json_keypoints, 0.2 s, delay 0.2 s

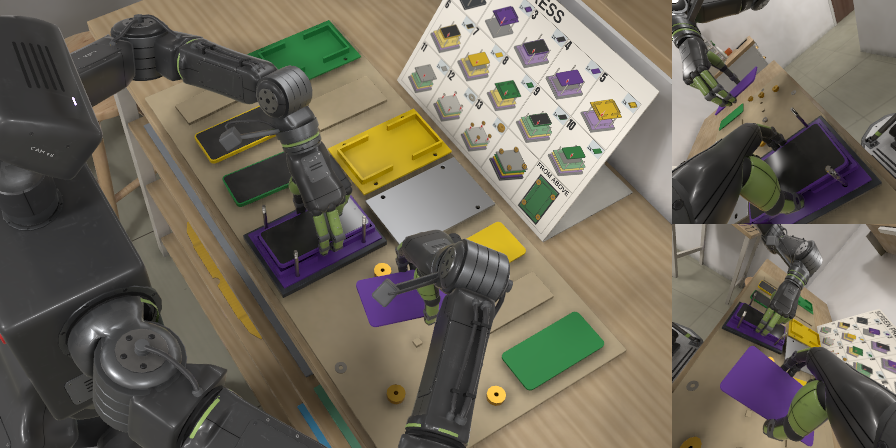R 434 -211 126, 0 0 -100, 25 97 0, 71, tips 15 3 124, 23 89 125, 6 89 125, -10 43 56, -22 42 51. L 392 7 46, -2 -4 -100, 0 100 -4, 70, tips 15 -5 125, 24 -90 125, 7 -90 125, -10 -42 56, -22 -42 51. Base. Camera 3 -709 1191, 30 50 -81, 86 -52 0
{"right": {"points": [434.1, -211.6, 245.7, 422.1, -255.0, 125.6, 445.0, -167.3, 125.8], "thumb": [14.8, 3.2, 124.3], "index": [23.4, 88.7, 125.3], "middle": [6.4, 88.9, 125.4], "ring": [-10.4, 43.0, 55.8], "little": [-22.1, 42.0, 51.1]}, "left": {"points": [394.6, 11.7, 165.5, 391.8, 51.7, 43.7, 391.6, -38.1, 47.4], "thumb": [15.2, -5.3, 124.9], "index": [24.0, -90.1, 125.5], "middle": [6.8, -90.2, 125.4], "ring": [-10.4, -42.0, 56.1], "little": [-21.9, -41.5, 50.9]}, "base": [0.0, 0.0, 0.000]}

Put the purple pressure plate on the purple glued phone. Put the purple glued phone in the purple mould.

{"right": {"points": [434.3, -210.7, 246.0, 424.2, -246.8, 126.0, 443.2, -174.1, 126.0], "thumb": [16.4, 25.4, 123.2], "index": [22.5, 77.6, 125.2], "middle": [6.2, 78.9, 124.3], "ring": [-10.6, 43.3, 55.6], "little": [-21.5, 41.2, 51.4]}, "left": {"points": [390.5, 5.5, 157.9, 390.2, 43.1, 38.0, 390.1, -31.5, 37.8], "thumb": [17.1, -40.9, 119.8], "index": [22.5, -70.7, 124.5], "middle": [6.1, -72.8, 123.1], "ring": [-10.6, -42.2, 56.1], "little": [-21.4, -41.1, 51.4]}, "base": [0.1, 0.0, 0.000]}
